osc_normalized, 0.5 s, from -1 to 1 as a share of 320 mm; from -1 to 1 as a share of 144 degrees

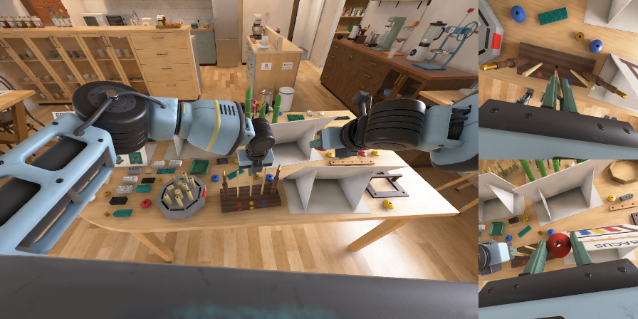R 495 -224 363, 67 10 -74, 15 -99 0, 42. L 507 -25 206, 21 4 -98, 18 -98 0, 7. Base. Head 3 45. Camera 112 4 672, 70 4 -71, 5 -100 0

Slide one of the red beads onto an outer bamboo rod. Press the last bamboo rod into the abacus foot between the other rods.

[0.000, 0.000, 0.000, 0.000, 0.000, 0.000, 0.42, 0.028, 0.003, -0.034, 0.004, -0.008, 0.000, 1.00, 0.000, 0.000, 0.000, 0.000, 0.000]
